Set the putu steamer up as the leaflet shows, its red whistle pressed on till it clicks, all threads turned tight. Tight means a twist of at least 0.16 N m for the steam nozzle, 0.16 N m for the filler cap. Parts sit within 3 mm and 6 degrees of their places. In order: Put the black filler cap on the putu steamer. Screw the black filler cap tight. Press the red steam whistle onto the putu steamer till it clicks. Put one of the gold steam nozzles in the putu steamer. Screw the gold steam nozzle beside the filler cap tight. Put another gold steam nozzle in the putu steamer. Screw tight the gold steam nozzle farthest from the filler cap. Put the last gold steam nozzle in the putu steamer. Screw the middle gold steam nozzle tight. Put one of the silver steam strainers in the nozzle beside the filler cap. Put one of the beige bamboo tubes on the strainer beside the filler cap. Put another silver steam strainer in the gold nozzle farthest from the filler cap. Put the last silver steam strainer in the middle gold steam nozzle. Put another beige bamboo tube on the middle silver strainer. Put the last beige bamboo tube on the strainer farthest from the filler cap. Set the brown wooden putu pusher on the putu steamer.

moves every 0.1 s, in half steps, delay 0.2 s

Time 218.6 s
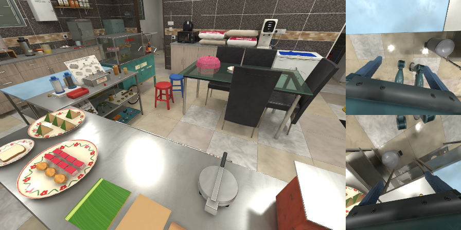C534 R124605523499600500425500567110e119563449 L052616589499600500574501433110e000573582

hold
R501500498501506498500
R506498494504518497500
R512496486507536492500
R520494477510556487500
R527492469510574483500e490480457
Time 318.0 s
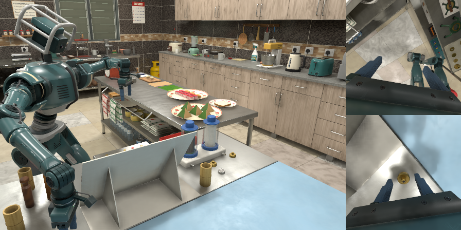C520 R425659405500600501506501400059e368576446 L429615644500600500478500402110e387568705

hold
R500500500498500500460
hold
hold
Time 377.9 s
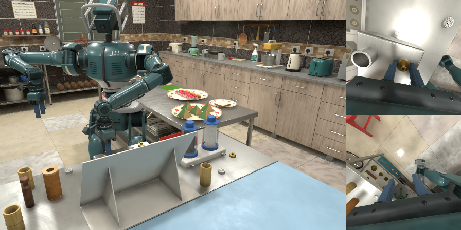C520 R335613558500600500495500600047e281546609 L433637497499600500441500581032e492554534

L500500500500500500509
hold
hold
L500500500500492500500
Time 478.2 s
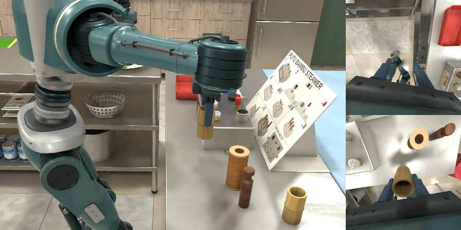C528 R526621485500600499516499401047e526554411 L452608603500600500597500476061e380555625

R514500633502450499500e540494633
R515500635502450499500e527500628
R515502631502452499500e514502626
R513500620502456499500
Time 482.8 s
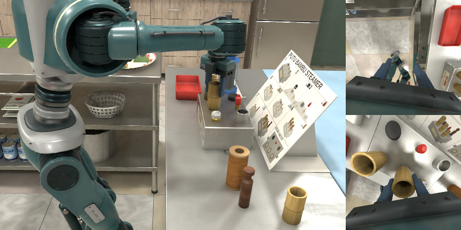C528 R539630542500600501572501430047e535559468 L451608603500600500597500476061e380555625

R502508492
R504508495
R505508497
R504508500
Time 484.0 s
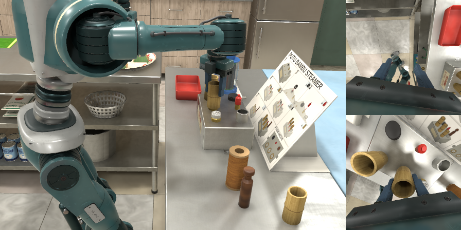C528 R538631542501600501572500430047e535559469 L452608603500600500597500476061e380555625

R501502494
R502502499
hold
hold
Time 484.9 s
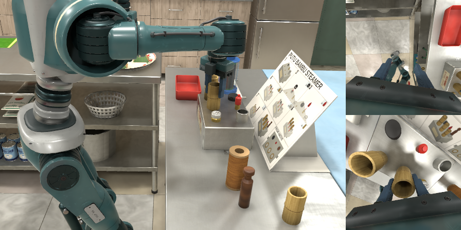C528 R538632542500600501572500431047e535560469 L452608603500600500597500476061e380555625

hold
hold
hold
R501508497497500499514
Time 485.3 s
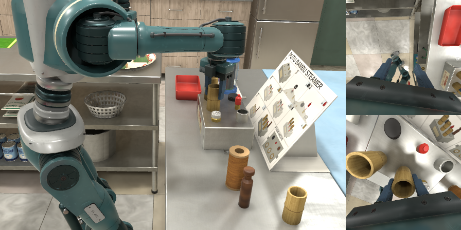C528 R538633542500600501572501431047e534561469 L451608603500600500597500476061e380555625

hold
hold
hold
R498492501
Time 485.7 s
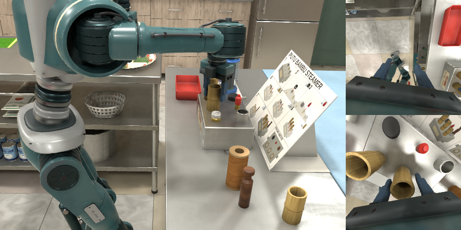C528 R539634542500600500572500431061e534561469 L452608603500600500597500476061e380555625

R500478500
R500454500
R501430497
R508428476501500502512
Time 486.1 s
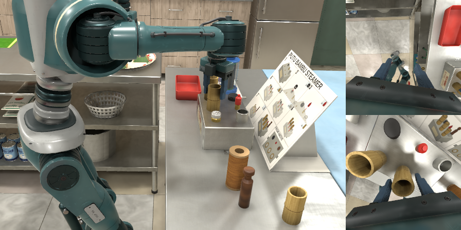C528 R538629542500600500572500431061e535559468 L452608603500600500597500476061e380555625

R521442439
R531460407
R533470391e505480397
R534478386e498484392
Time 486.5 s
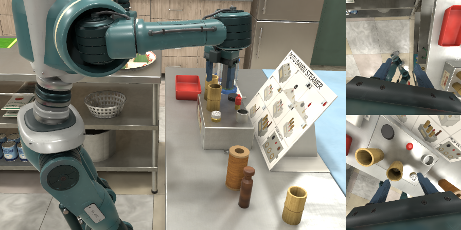C528 R542617530500600500572500431073e536552456 L452608603500600500597500476061e380555625

R534486383e490490395
R538492381
R538496381498500501500
R538498381
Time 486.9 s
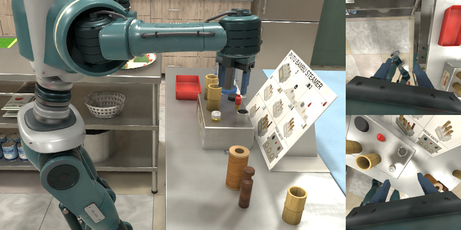C528 R550613506500600501572500431073e534550432 L451608603500600500597500476061e380555625

R536500382
R536500382
R536500382
R536504382
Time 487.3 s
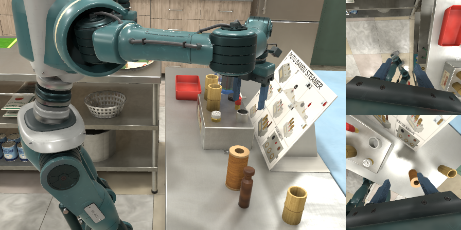C528 R558613480500600500572500431073e527552412 L452608603500600500597500476061e380555625

R536510382
R535526385
R532546394
R530566402e471512473
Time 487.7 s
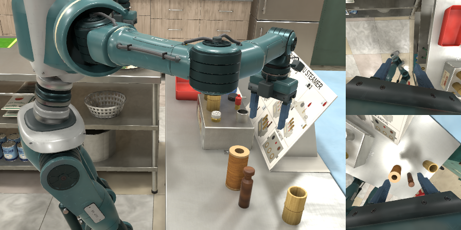C528 R566615455500600501572500431073e517555398 L451608603500600500597500476061e380555625

R529578408e481512481
R528580413e487512487
R524576418497500499500
R519562433
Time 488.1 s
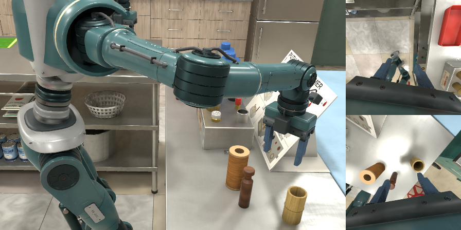C528 R572631436500600501572501431073e512558393 L451608603500600500597500476061e380555625

R513542454
R508524476
hold
R500502500
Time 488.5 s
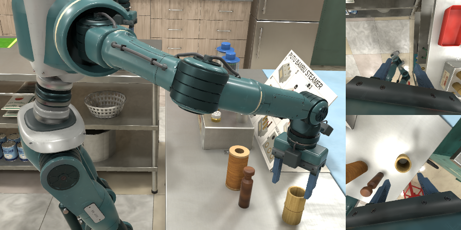C528 R575641425500600500572500431073e512560393 L452608603500600500597500476061e380555625

hold
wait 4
R499498503
hold
R500500500
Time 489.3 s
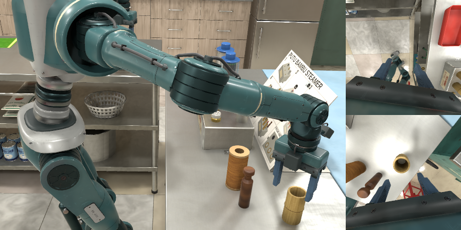C528 R575641425500600500572500431073e512560393 L452608603500600500597500476061e380555625

hold
R503500501
R511500510
R522500519
R530500524
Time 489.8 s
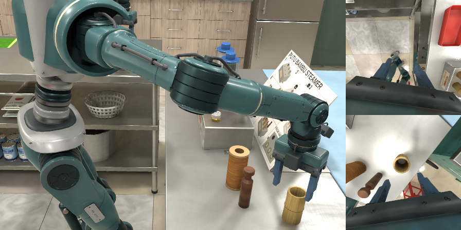C528 R576641425500600500572500431073e513560394 L452608603500600500597500476061e380555625

R527500523
R516500514
hold
hold
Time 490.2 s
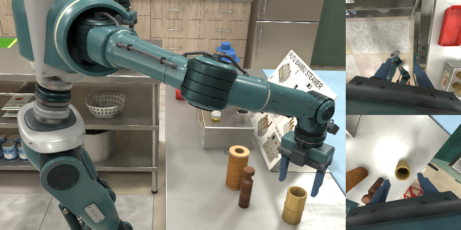C528 R581641430500600500572500431073e518561399 L452608603500600500597500476061e380555625

R500500500
R500502500
R500512500
R500528500
R500550500
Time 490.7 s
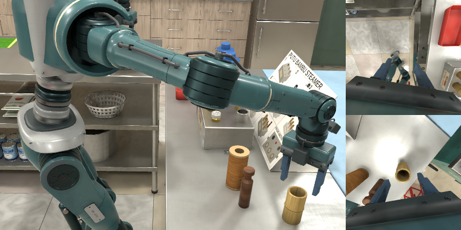C528 R581641430500600500572500431073e518561399 L452608603500600500597500476061e380555625

R500560500
R500552500
R500536500
R498518501
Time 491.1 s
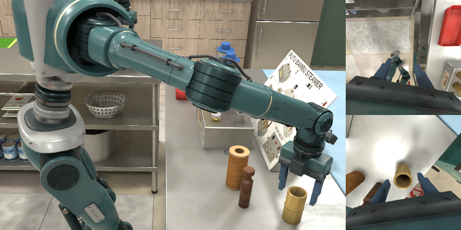C528 R581652430499600500572500431073e520565402 L452608603500600500597500476061e380555625

hold
hold
R500500500500500500460
hold
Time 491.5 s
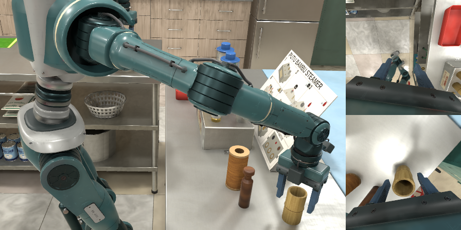C528 R581655430500600500572500431073e520565403 L452608603500600500597500476061e380555625

hold
hold
hold
hold
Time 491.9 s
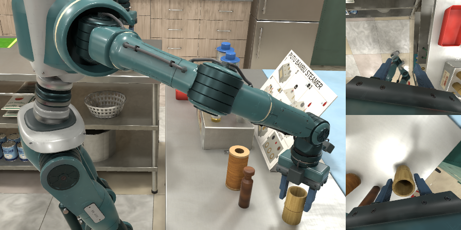C528 R581655430500600500572500431048e520566403 L452608603500600500597500476061e380555625

hold
hold
R500482500
R499464506
R496442531
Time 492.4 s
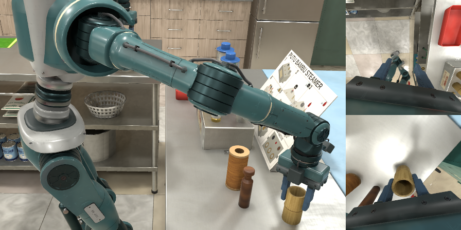C528 R581654430500600500572500431047e520565402 L452608603500600500597500476061e380555625

R492428562e503472501
R487424587e512468511
R484428601
R482428606
